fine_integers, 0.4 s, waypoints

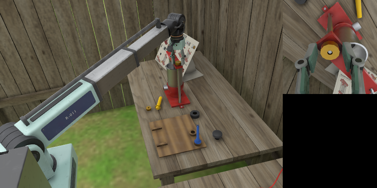R 578 -691 287, 0 0 -100, 60 80 0, 43. Base. Camera -569 -367 936, 82 -7 -57, -17 -98 -13
57845,-69092,28740,-9975,-29776,-10,4293,0,0,0

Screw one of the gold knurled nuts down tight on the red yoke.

57826,-69120,28732,7806,-30412,-9,4296,5,0,0
